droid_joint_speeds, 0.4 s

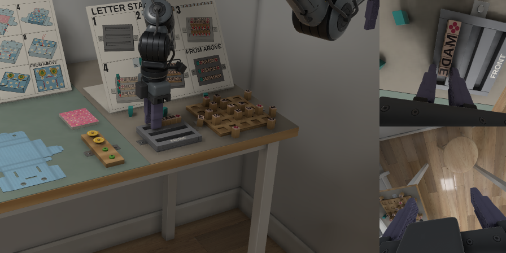R joints 44 -14 -15 63 1 -109 19, 617 -31 317, 0 0 -100, 0 -100 0, 94. L joints 48 56 -123 115 -26 -45 -52, 151 269 35, 0 0 -100, 0 -100 0, 24. Torso joints 771. Base. Camera -544 -1035 794, 47 75 -46, 86 -50 5

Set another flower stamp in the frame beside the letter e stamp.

[0.00, 0.00, 0.00, 0.00, 0.00, 0.00, 0.00, 0.00, 0.05, 0.07, 0.03, 0.13, -0.11, -0.04, 0.06, 0.75, 0.000, 0.000, 0.000, 0.000]
